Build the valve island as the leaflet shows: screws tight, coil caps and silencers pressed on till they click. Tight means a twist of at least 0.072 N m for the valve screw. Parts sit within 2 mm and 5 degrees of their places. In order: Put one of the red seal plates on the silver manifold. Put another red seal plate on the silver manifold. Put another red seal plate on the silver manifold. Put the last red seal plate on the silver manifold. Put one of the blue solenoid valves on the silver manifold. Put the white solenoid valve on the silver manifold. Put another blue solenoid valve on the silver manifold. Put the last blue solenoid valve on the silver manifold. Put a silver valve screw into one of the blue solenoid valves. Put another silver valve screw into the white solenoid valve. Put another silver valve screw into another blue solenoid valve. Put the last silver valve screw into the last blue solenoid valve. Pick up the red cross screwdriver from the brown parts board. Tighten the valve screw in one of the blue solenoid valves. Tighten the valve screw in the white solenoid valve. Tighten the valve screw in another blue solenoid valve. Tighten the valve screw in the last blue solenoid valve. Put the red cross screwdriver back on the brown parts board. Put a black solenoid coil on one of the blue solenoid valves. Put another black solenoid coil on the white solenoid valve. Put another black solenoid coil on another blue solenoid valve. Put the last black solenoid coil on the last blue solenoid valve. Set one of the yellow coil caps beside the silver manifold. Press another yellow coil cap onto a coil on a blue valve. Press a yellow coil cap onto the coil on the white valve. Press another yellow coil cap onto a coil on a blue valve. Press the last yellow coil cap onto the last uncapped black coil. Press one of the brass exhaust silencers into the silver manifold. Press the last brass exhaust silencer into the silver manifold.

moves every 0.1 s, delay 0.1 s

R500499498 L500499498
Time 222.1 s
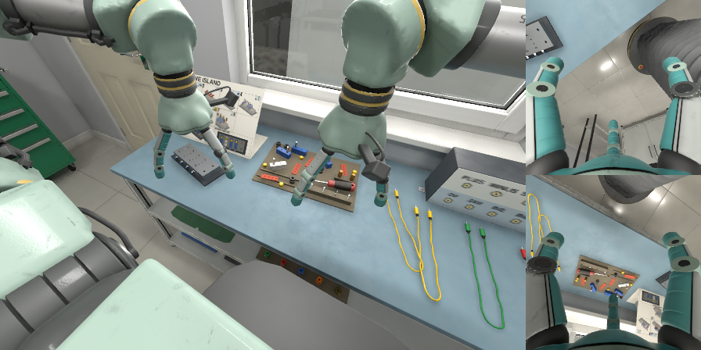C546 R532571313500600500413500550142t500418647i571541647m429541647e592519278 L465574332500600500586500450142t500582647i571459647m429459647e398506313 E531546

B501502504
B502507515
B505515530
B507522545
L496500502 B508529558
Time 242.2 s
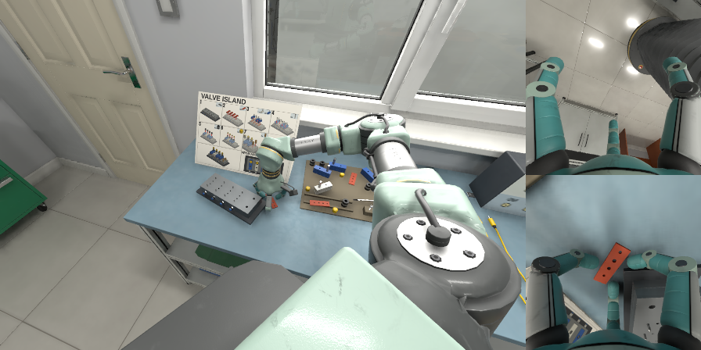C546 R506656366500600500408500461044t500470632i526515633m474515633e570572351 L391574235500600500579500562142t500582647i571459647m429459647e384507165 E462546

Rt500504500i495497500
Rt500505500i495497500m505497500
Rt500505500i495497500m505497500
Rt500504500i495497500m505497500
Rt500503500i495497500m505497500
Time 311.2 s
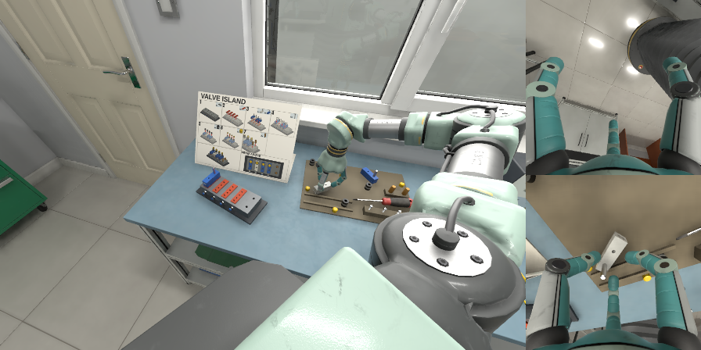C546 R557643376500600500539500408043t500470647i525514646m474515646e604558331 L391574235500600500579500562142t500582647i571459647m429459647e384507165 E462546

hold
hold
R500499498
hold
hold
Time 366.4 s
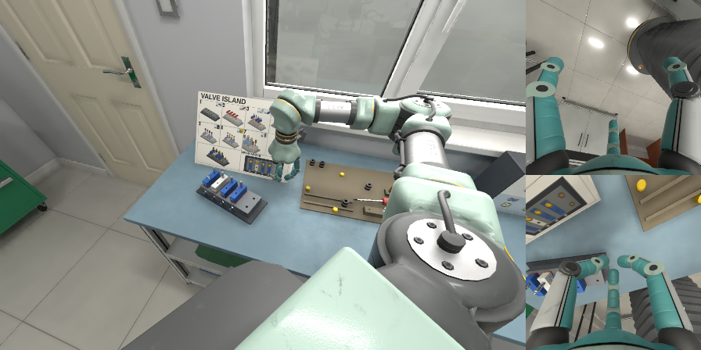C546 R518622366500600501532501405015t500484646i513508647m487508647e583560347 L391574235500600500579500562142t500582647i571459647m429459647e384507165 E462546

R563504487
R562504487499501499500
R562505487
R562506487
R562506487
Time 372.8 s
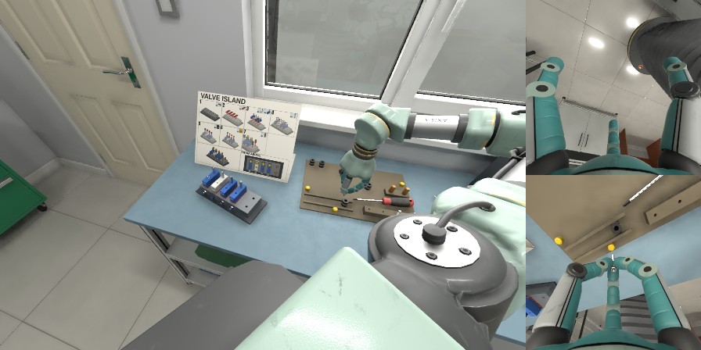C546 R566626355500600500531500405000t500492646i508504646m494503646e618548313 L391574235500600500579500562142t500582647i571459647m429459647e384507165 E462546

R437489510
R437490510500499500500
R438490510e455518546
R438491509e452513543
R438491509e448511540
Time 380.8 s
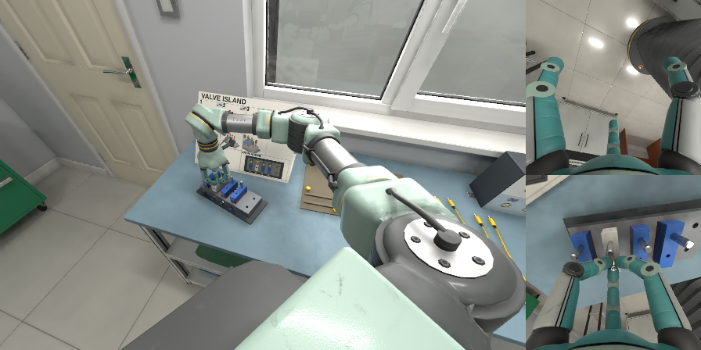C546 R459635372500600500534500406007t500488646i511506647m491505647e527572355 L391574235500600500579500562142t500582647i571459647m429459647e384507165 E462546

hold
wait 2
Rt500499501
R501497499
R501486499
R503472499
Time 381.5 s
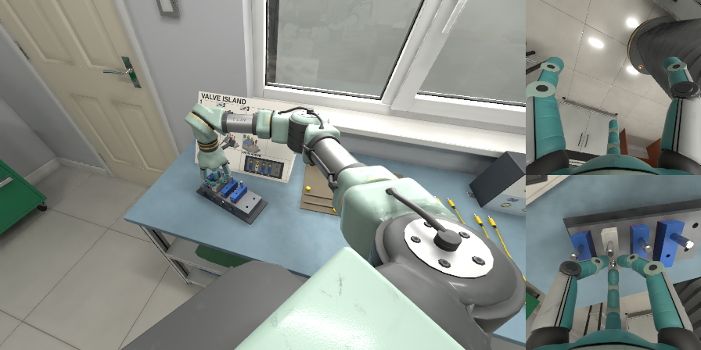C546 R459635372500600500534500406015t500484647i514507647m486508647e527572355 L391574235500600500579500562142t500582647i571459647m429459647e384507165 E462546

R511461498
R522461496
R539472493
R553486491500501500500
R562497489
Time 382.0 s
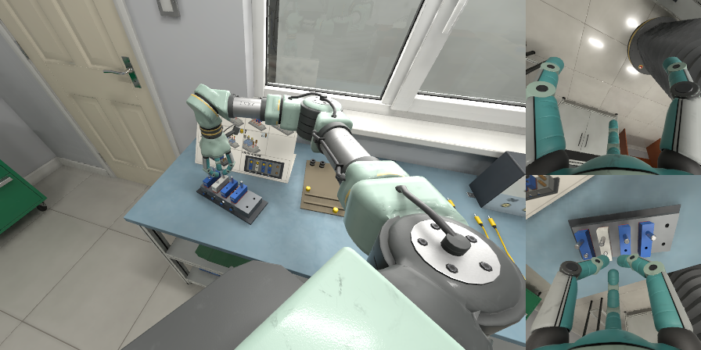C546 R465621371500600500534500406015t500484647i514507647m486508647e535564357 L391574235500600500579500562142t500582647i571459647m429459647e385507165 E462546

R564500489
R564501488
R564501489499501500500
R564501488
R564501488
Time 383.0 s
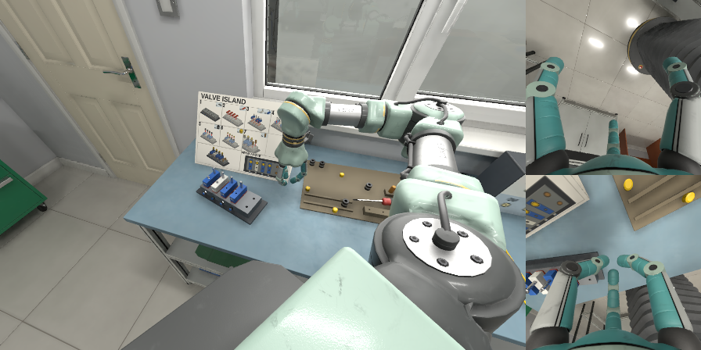C546 R522622362500600500533500405015t500484647i514507647m486508647e590560342 L391574235500600500579500562142t500582647i571459647m429459647e384507165 E462546

R563504488500501500500
R563505488
R563505488
R563506488
R563506488500501499500
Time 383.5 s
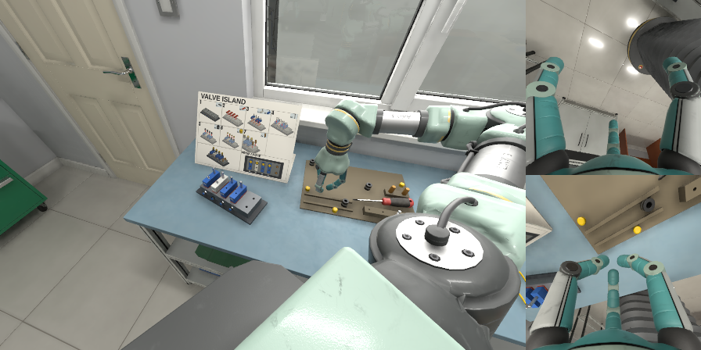C546 R551625357500600500531500405015t500484647i514507647m486508647e611553323 L391574235500600500579500562142t500582647i571459647m429459647e384507165 E462546

R562507489
R562507489500501500500e521485458
R562507489
R563507488
R563508488
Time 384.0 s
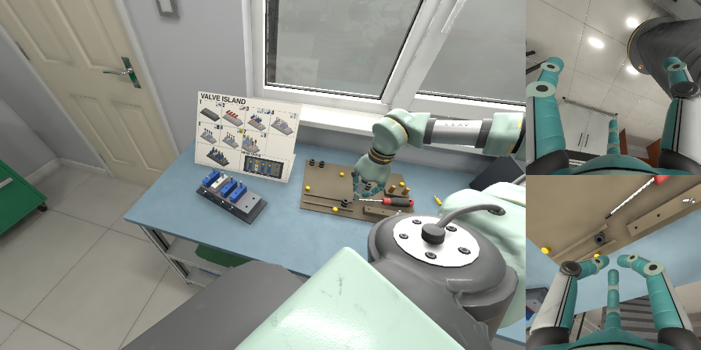C546 R577628353500600500531500405015t500484647i514507647m486508647e623544303 L391574235500600500579500562142t500582647i571459647m429459647e384507165 E462546

R563508488500501499500
R562508489e508494472
R558509489e507501476
R541514492e504505488
R522519495
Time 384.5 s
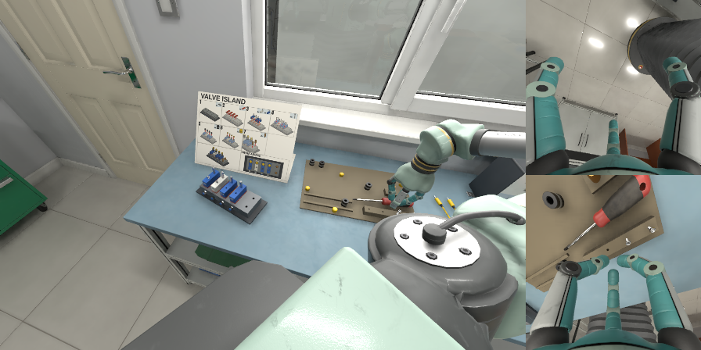C546 R608633348500600500530500404015t500484647i514507647m486508647e627540290 L391574235500600500579500562142t500582647i571459647m429459647e383507166 E462546

R508515498
hold
R500500499
hold
hold
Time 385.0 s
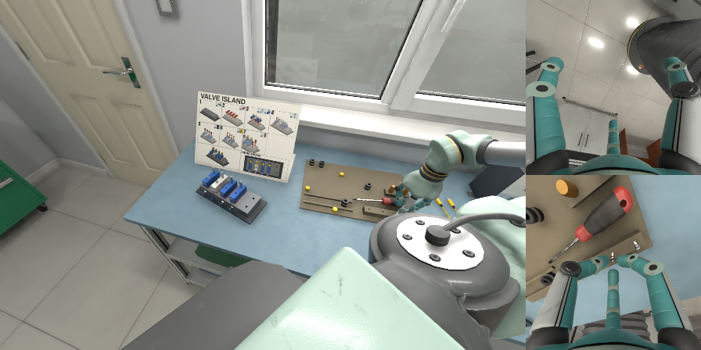C546 R613638347500600500530500404015t500484647i514507647m486508647e627542289 L391574235500600500579500562142t500582647i571459647m429459647e383507166 E462546

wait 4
R499498499
hold
hold
R499499498
hold
hold
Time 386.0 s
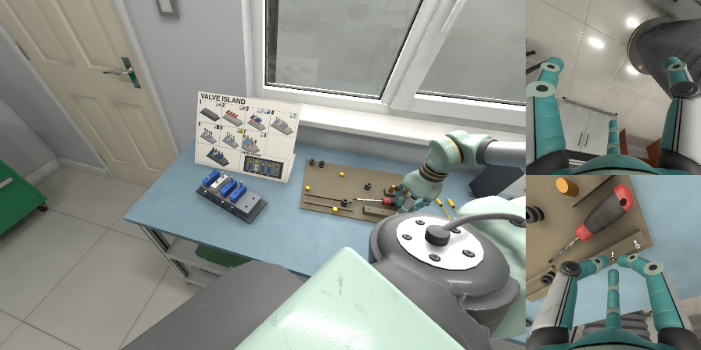C546 R613638347500600500530500404015t500484647i514507647m486508647e627542289 L391574235500600500579500562142t500582647i571459647m429459647e383507166 E462546

hold
R501507499t500498500i502501500m499501500
R501515500501500501500
R500518500i501501500
R500514500
R500508499
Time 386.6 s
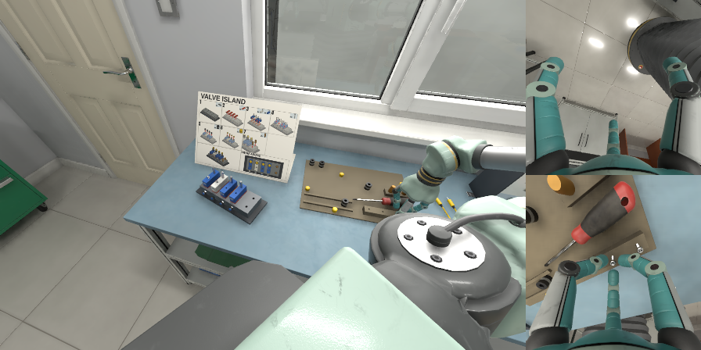C546 R613643347499600500530500404018t500482647i515508647m485509647e627544291 L391574235500600500579500562142t500582647i571459647m429459647e383507166 E462546

hold
hold
hold
R501498500t500505500i496498500m504497500
R503498500t500506500i495498500m505497500
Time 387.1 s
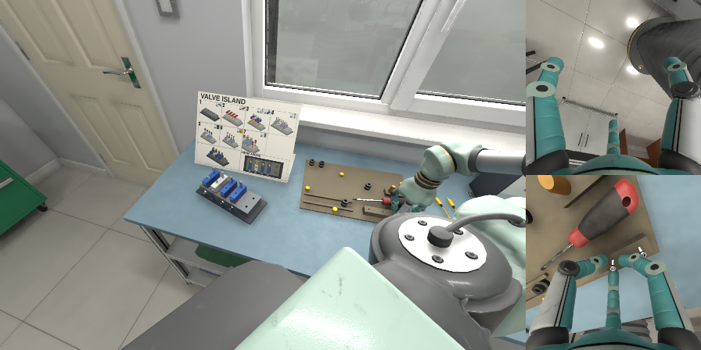C546 R613645347499600500530501404018t500482647i515508647m485509647e627545292 L391574235500600500579500562142t500582647i571459647m429459647e383507166 E462546

Rt500506500i495497500m505497500
R501499500t500506500i495497500m505497500
Rt500506500i495497500m505497500
Rt500506499i495497499m506497499
Rt500502499i498499499m503498499
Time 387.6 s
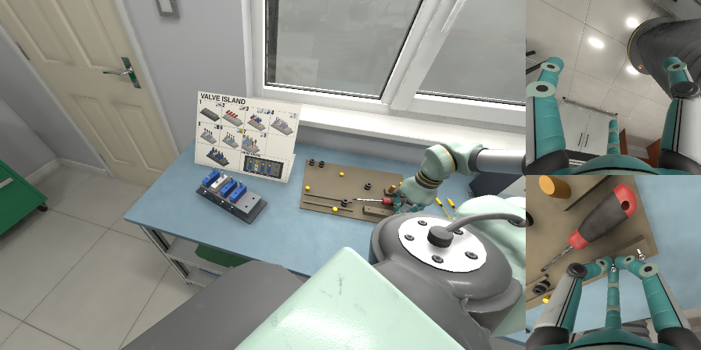C546 R614645348499600500530501404003t500491647i508505647m491505648e627545292 L391574235500600500579500562142t500582647i571459647m429459647e383507166 E462546

Rt500505497i495497496m507496495
Rt500507496i491495494m510493493
hold
Rt500506497i493497497m508495496
R500496499t500505497i495498497m506496496
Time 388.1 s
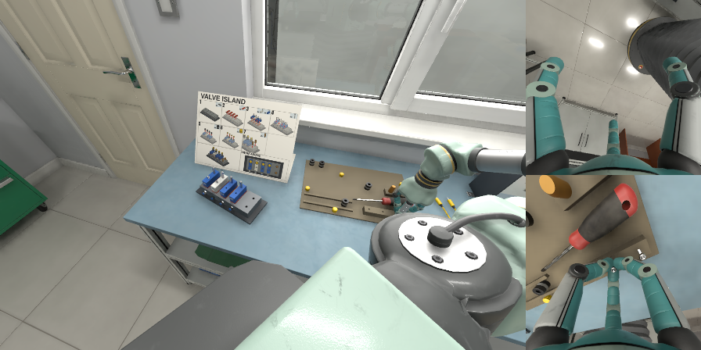C546 R614645348499600500530501404000t500493647i507504646m493504647e627545292 L391574235500600500579500562142t500582647i571459647m429459647e383507166 E462546

R500485499
R497473499i495497497
R483467501t500504498e500490495
R465469503e498493503
R449477506e496498513
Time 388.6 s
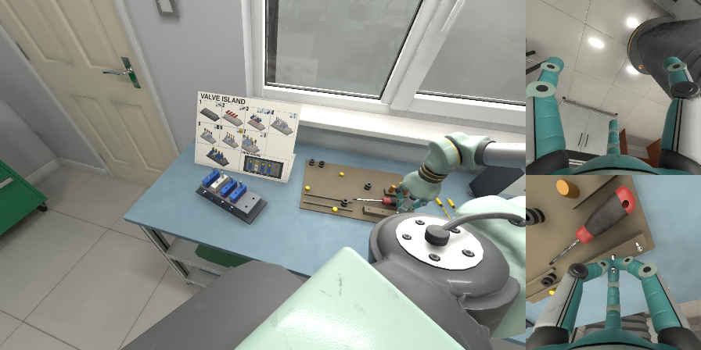C546 R612638348499600501529501404000t500493646i507504646m493505647e627542290 L391574235500600500579500562142t500582647i571459647m429459647e383507166 E462546

R442483507500501500500e494501521
R438487508e492506528
R438487507e490509531
R438487507e488512534
R439487507
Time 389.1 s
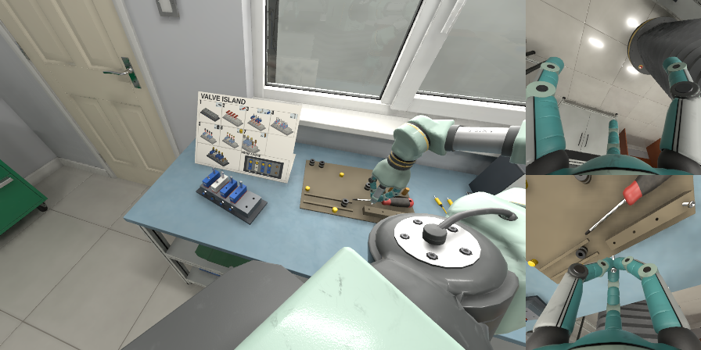C546 R587630351500600501529501404000t500493646i507504646m493504647e625543299 L391574235500600500579500562142t500582647i571459647m429459647e383507166 E462546

R438487507
R438487507500501500500
R438488508
R438488508
R437489508
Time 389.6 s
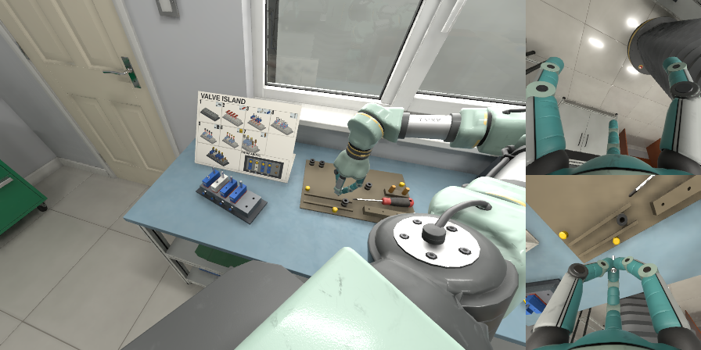C546 R558624355500600501528501404000t500493646i507504646m493504647e616549317 L391574235500600500579500562142t500582647i571459647m429459647e384507166 E462546

R437489507
R437490507500501501500
R438490507e449516543
R438492507e446514540
R438492508e443510537
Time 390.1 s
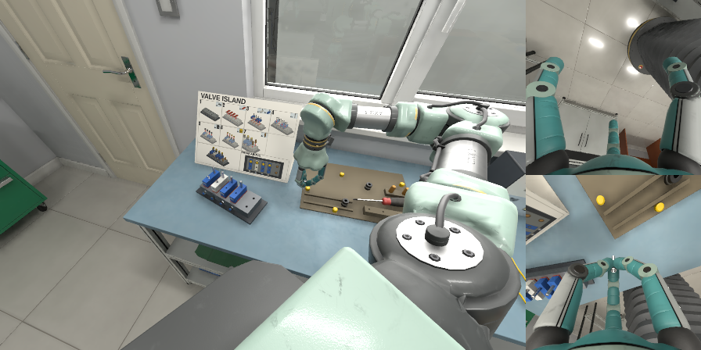C546 R533621358500600500527501404000t500493646i507504646m493504647e597559337 L391574235500600500579500562142t500582647i571459647m429459647e384507165 E462546

R437493508
R437493508500501500500
R437494507
R438495507
R438495507
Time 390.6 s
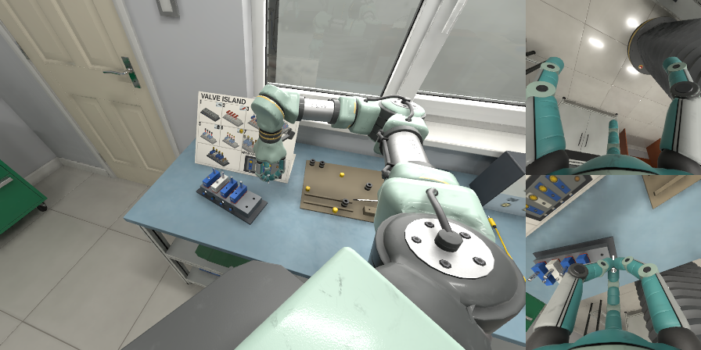C546 R501618362500600500526500403000t500493646i507504646m493504647e571563352 L391574235500600500579500562142t500582647i571459647m429459647e384507165 E462546

R439495508
R443497507501501501500
R450501506t500505498i495498498m506495497
R464508504
R479513502
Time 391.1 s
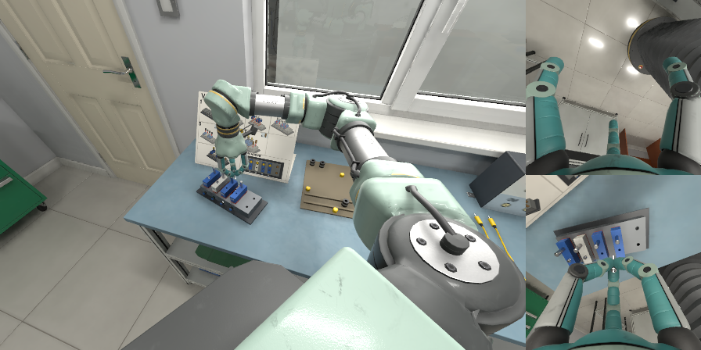C546 R474617366500600500525500403000t500493647i507504646m493504647e544564357 L391574235500600500579500562142t500582647i571459647m429459647e384507165 E462546

R492518501
R498519500
R500520500
R500518499
R500512499
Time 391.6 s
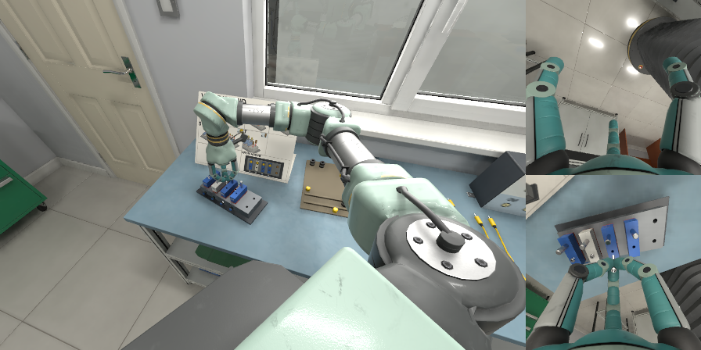C546 R468624366500600500525500403000t500493647i507504646m493504647e538568356 L391574235500600500579500562142t500582647i571459647m429459647e384507165 E462546

hold
R501499500
hold
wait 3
R502499500
hold
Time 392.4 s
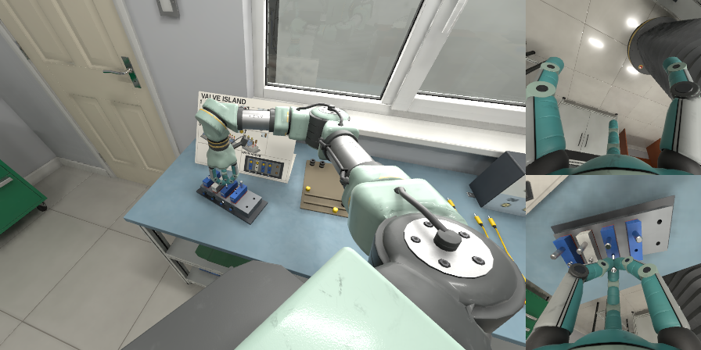C546 R468628367499600501525501403000t500493647i507504646m493504647e538570356 L391574235500600500579500562142t500582647i571459647m429459647e384507165 E462546

hold
hold
R500501498
R498502497
R498502497
R499500498
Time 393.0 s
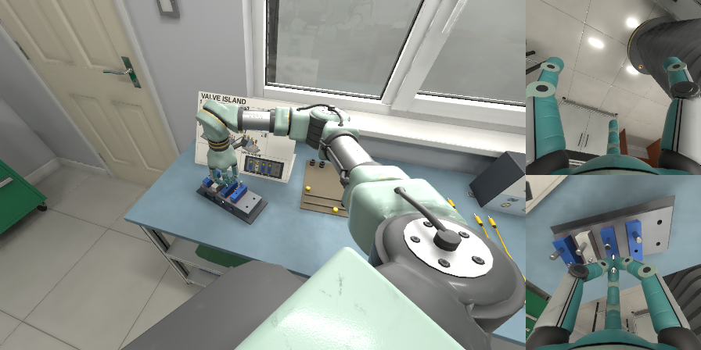C546 R468629366499600500525501403000t500493647i507504646m493504647e538571356 L391574235500600500579500562142t500582647i571459647m429459647e384507165 E462546

hold
R501499499
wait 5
R500499500
hold
hold
R501499499
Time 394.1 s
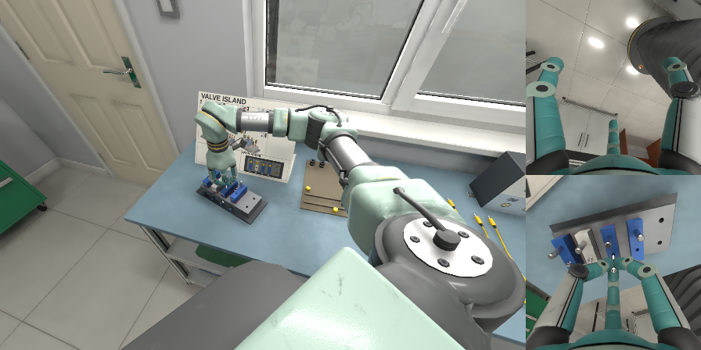C546 R467629366499600500525501403000t500493647i507504646m493504647e538571356 L391574235500600500579500562142t500582647i571459647m429459647e384507165 E462546

R501500499m507495495
hold
R501501500
R501501500
R501502499
R502504499
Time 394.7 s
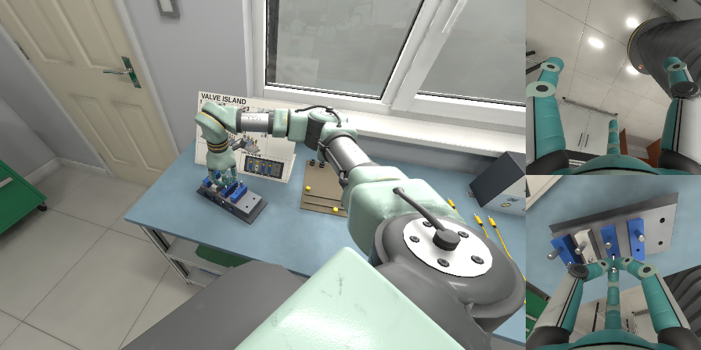C546 R467630366499600501525501403000t500493647i507504646m493504646e538571356 L391574235500600500579500562142t500582647i571459647m429459647e384507165 E462546

R501499500t500506497i493496497m508494496
R501498500i493496496
Rm507495496
hold
hold
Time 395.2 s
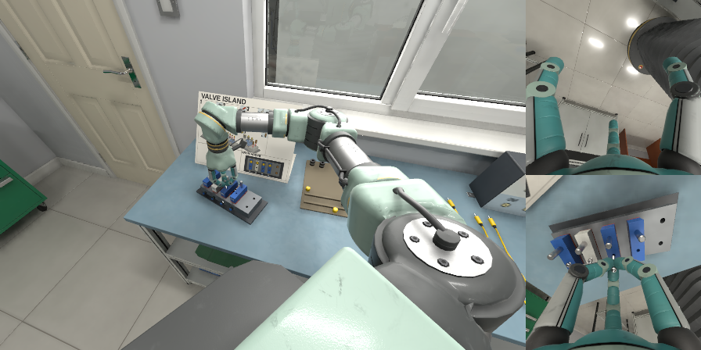C546 R467630366499600500525501403000t500493647i507504647m493504647e538571356 L391574235500600500579500562142t500582647i571459647m429459647e384507165 E462546

hold
R501497499i494496497m506496497
R501495499t500505497i495497497m505496497
R501495499
hold
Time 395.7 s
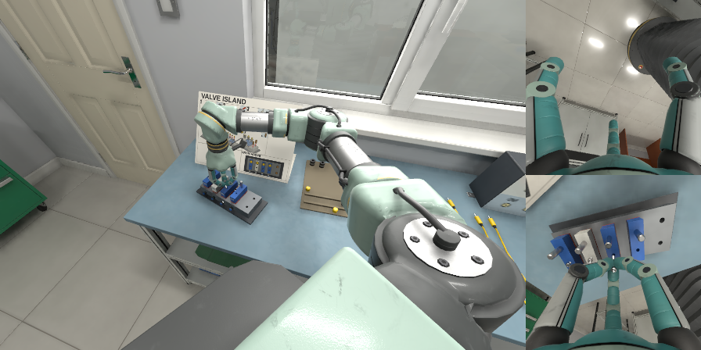C546 R467630366499600501525501403000t500493647i507504647m493504647e538571356 L391574235500600500579500562142t500582647i571459647m429459647e384507165 E462546

R501498499
hold
hold
R502499500
R502500500
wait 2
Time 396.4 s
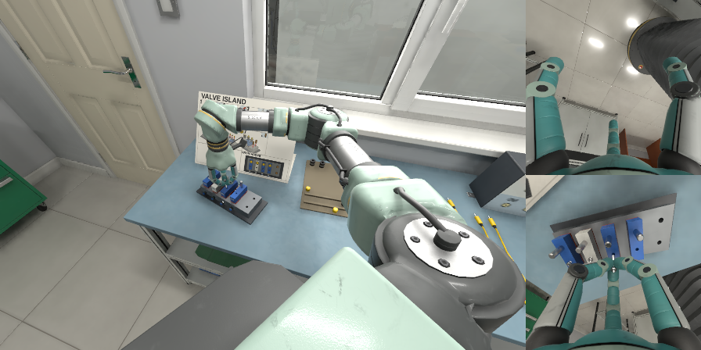C546 R467629366499600501525501403000t500492647i507504647m493504647e538571356 L391574235500600500579500562142t500582647i571459647m429459647e384507165 E462546

hold
hold
hold
Ri495496497m505497497
hold
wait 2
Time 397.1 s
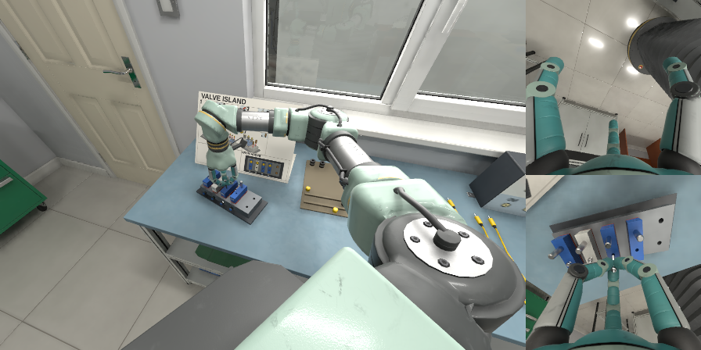C546 R467629366499600501525501403000t500492647i507504647m493504646e538571356 L391574235500600500579500562142t500582647i571459647m429459647e384507165 E462546

R501499501
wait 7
R501498499
R501498498
hold
hold
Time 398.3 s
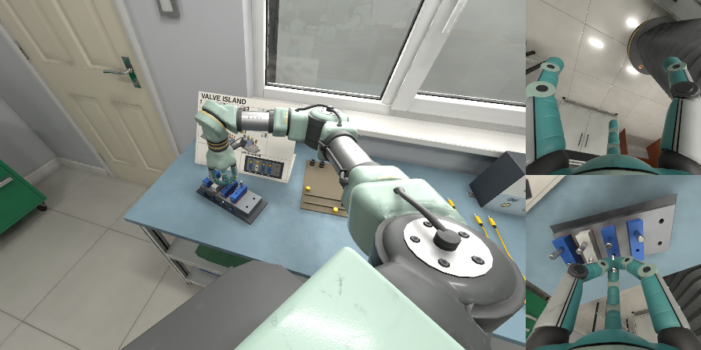C546 R467629366499600501525501403000t500492647i507504647m493504646e538571356 L391574235500600500579500562142t500582647i571459647m429459647e384507165 E462546

R501499499
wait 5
R500499499
hold
hold
R501499499i494496497m504496498
R501500499
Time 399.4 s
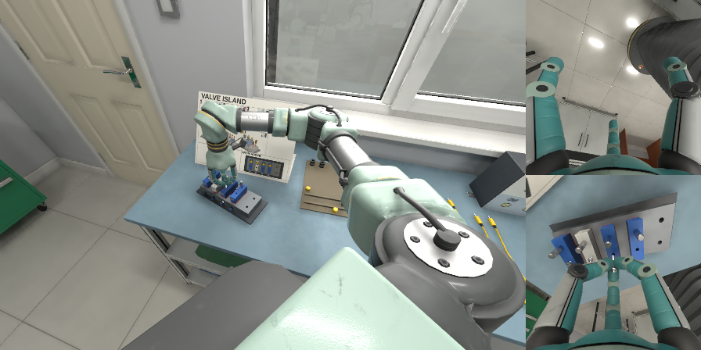C546 R467629366499600501525501403000t500492647i507504647m493504646e538571356 L391574235500600500579500562142t500582647i571459647m429459647e384507165 E462546

hold
R501501499
R501501499
R501501499
R501502500
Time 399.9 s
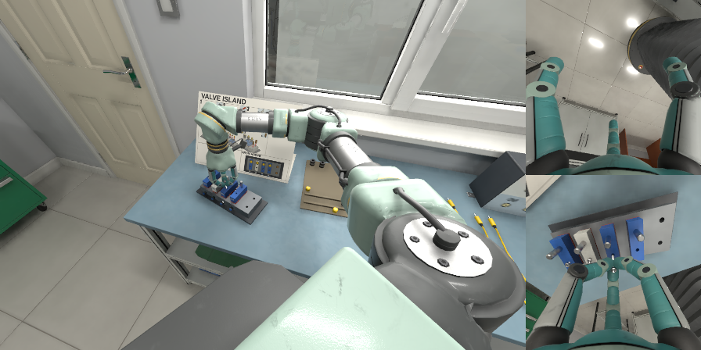C546 R467630366499600500525501403000t500492647i507504647m493504647e538571356 L391574235500600500579500562142t500582647i571459647m429459647e384507165 E462546

R502504500
R501499499t500506497i493496495m506496496
Rm507496496
hold
Rm507497496
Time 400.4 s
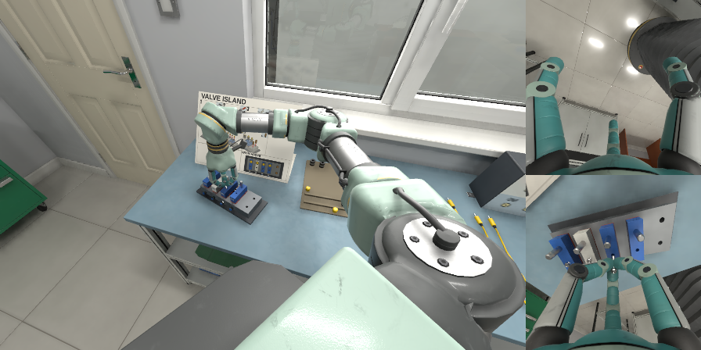C546 R467630366499600501525501403000t500493646i507504646m492503647e538571356 L391574235500600500579500562142t500582647i571459647m429459647e384507165 E462546

hold
hold
R501495500t500504498i494496497m506497497
R501493500
hold
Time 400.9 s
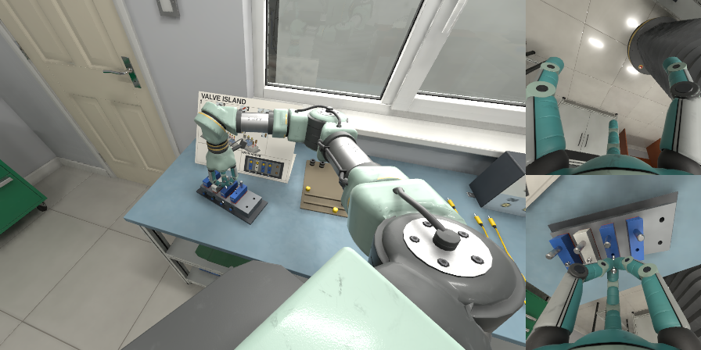C546 R467630366499600501525501403000t500493646i507504646m492504647e538571356 L391574235500600500579500562142t500582647i571459647m429459647e384507165 E462546

hold
hold
R501500500
R501501501
Rm507498496
R501500500
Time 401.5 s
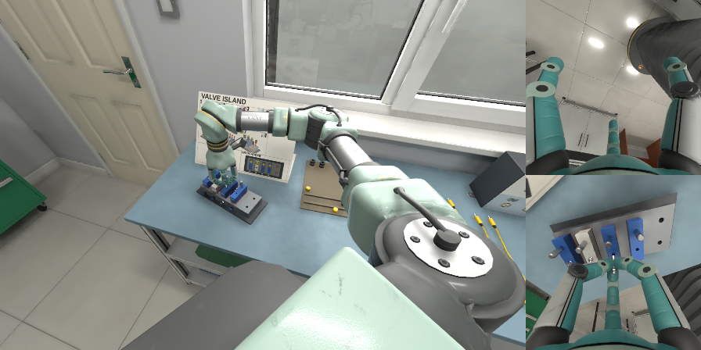C546 R467629366499600501525501403000t500493646i507504646m492504647e538571356 L391574235500600500579500562142t500582647i571459647m429459647e384507165 E462546

hold
hold
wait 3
R502500500
hold
Rt500503499i493497496m507498497
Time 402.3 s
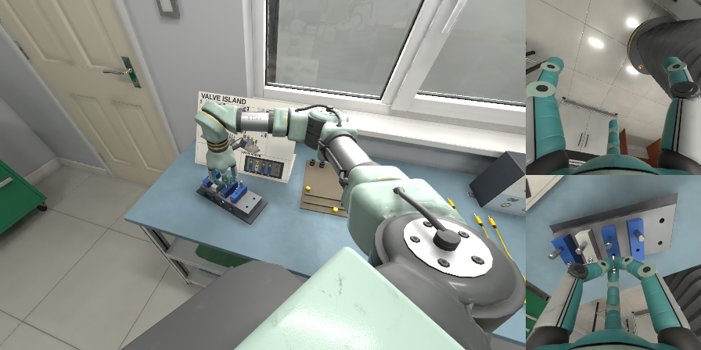C546 R467630366499600501525501403000t500493646i507504646m493504647e538571356 L391574235500600500579500562142t500582647i571459647m429459647e384507165 E462546

hold
hold
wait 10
R501500499
R501501499
hold
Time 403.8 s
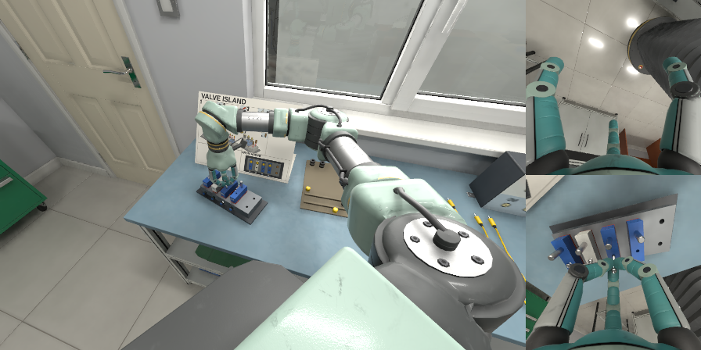C546 R467630366499600501525501403000t500493646i507504646m492504647e538571356 L391574235500600500579500562142t500582647i571459647m429459647e384507165 E462546

R501501500
R501502500
R501503500
R501504500
R502505500
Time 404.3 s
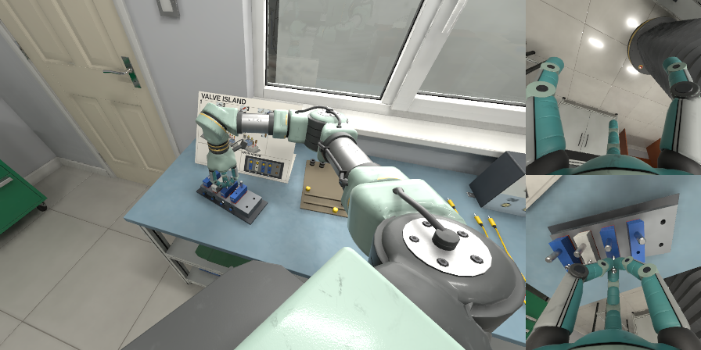C546 R468631366499600500525501403000t500493646i507504646m492504647e538572356 L391574235500600500579500562142t500582647i571459647m429459647e384507165 E462546

R502506500
R503506500
R502505500
R502503499
hold
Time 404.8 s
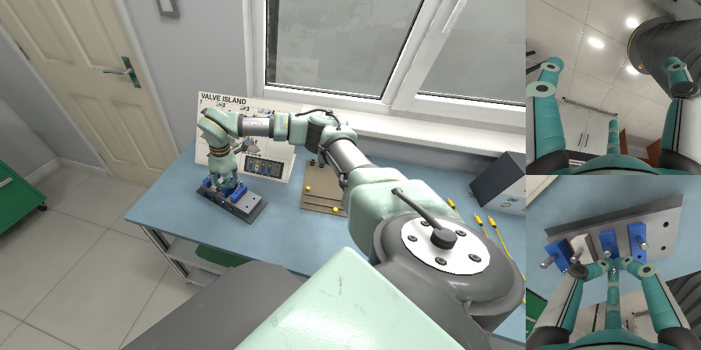C546 R468634367499600501525501403000t500493646i507504646m492504647e538573355 L391574235500600500579500562142t500582647i571459647m429459647e384507165 E462546

hold
hold
Rt500502499i495498498m505498498
Rt500501499i499499499m502500499
Rt500499500i501500500m499500500
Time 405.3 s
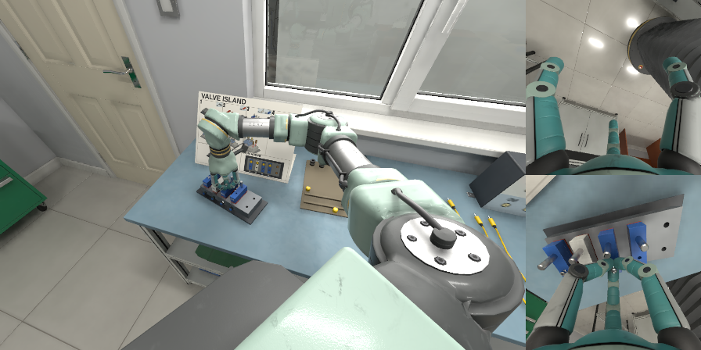C546 R468635367499600501525501403000t500493647i507504646m492504647e538574355 L391574235500600500579500562142t500582647i571459647m429459647e384507165 E462546

Rt500498500i502501500m498501500
Rt500496500i503502500m497502500
Rt500495500i504502500m496503500
Rt500494500i504502500m496503500
hold
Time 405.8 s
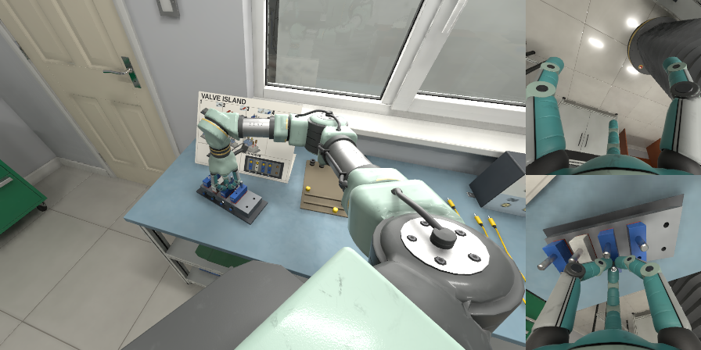C546 R468635367499600501525501403008t500489646i510506647m489506647e538574355 L391574235500600500579500562142t500582647i571459647m429459647e384507165 E462546

Ri502501500
hold
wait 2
R501496500
R501484500
R504472499
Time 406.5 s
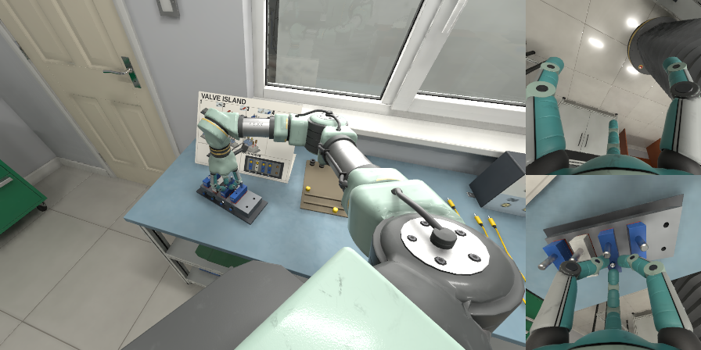C546 R468634367499600501525501403015t500485646i513508647m486508647e538574355 L391574235500600500579500562142t500582647i571459647m429459647e384507165 E462546

R516465497
R531469494
R548480492
R558491491499499499500
R563497491
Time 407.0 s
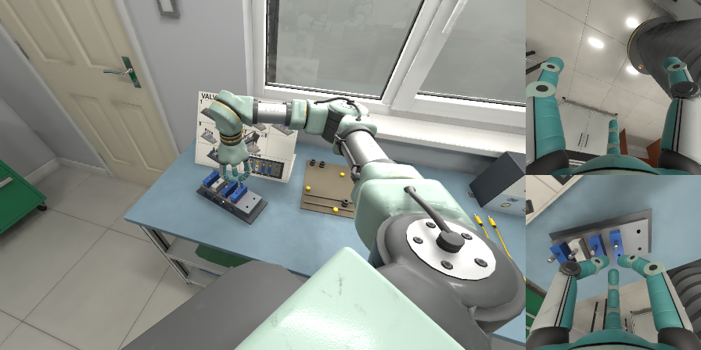C546 R480622365499600501525501403015t500485646i513508647m486508647e548566356 L391574235500600500579500562142t500582647i571459647m429459647e385507165 E462546

R563499491
R563499490
R563500490
R564500489
R563500490500499500500
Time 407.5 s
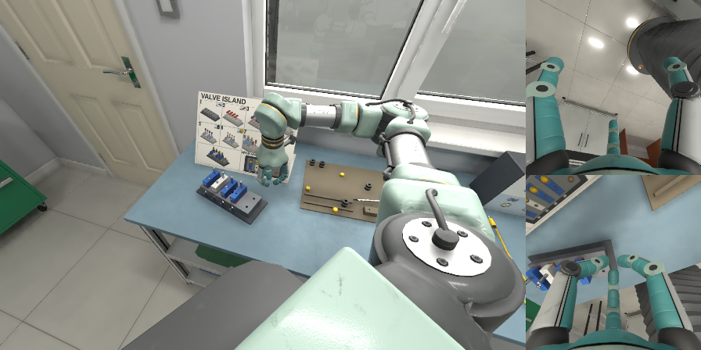C546 R508622361500600500526500403015t500485646i513508647m486508647e575564350 L391574235500600500579500562142t500582647i571459647m429459647e384507165 E462546

R563501490
R563502490
R563502490
R563503490
R563503490500499499500
